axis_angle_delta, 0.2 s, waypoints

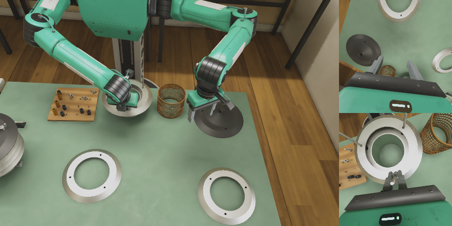R 558 147 116, -39 1 -92, 0 100 1, 14. L 652 438 242, 0 1 -100, 55 -84 -1, 70. Camera 1215 336 945, -62 -1 -79, -11 99 8

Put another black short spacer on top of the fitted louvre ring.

right position: 0.0 0.0 0.0; rotation: 0.12 -0.99 0.12 0.8; gripper: 2.5
left position: 0.0 0.0 0.0
